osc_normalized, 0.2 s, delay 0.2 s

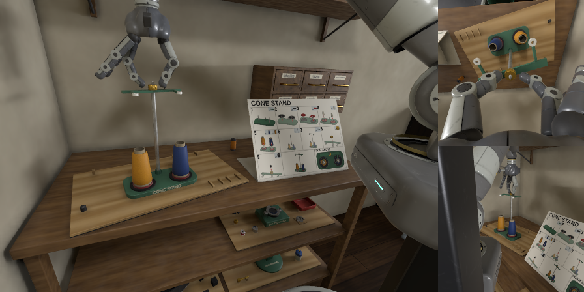R 704 -100 1110, 0 0 -100, 87 50 0, 36, tips 0 -31 176, 30 124 157, 0 28 178, -30 124 157. Base. Camera 347 447 1170, 24 -89 -38, -96 -28 5

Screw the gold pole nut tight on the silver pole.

[-0.002, 0.000, 0.003, 0.001, 0.011, 0.605, 0.53, 0.000, 0.000, 0.000, 0.000, 0.000, 0.000, 0.000, 0.000, 0.000, 0.000, 0.000, 0.000, 0.000, 0.000, 0.000]
